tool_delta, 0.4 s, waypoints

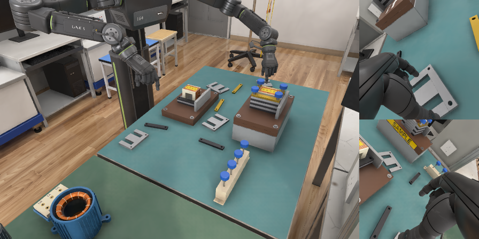R -129 435 818, 0 100 0, 91 0 -42, 46, tips 13 -1 104, 13 80 105, 5 37 62, -8 34 55, -18 33 50. L 393 577 1133, 0 100 0, 3 0 100, 47, tips 13 1 105, 13 -80 105, 5 -37 62, -9 -34 56, -18 -33 50. Base. Camera 617, -2 58 81, 100 3 0

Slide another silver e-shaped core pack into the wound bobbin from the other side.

R500500500t500500500i500500500m500500500r500499499l500500500 L499501531499499500499t500500500i500500500m500499500r500500500l500499499 B500500500
